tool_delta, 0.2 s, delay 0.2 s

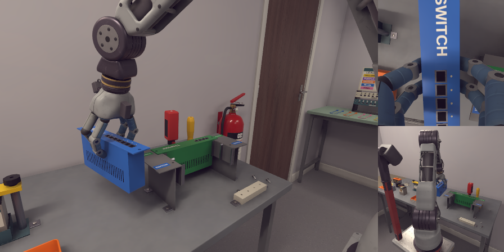R -191 190 479, -22 96 19, 63 -1 77, 36, tips 18 -26 146, 18 26 146, -18 26 146, -18 -26 146. Base. Camera 377, 1 27 96, 100 -3 0

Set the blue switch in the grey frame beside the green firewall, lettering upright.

R508504468501499498485t500524490i500465485m500467486r500534485 B500500500
